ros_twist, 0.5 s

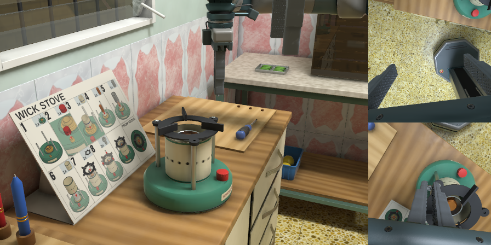R 534 -78 1114, -1 0 -100, -10 99 0, 10. L 436 274 1319, 0 0 -100, 0 -100 0, 128. Base. Camera 563 993 1455, 6 -92 -38, -100 -6 0

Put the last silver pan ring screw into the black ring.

right_twist: {linear: {x: 0.079, y: 0.235, z: 0.057}, angular: {x: 0.00, y: 0.00, z: 1.30}}
right_gripper: {position: 0.007}
left_twist: {linear: {x: 0.000, y: 0.002, z: 0.000}, angular: {x: 0.00, y: 0.00, z: 0.00}}
left_gripper: {position: 0.128}
cmd_vel: {linear: {x: 0.000, y: 0.000}, angular: {z: 0.000}}
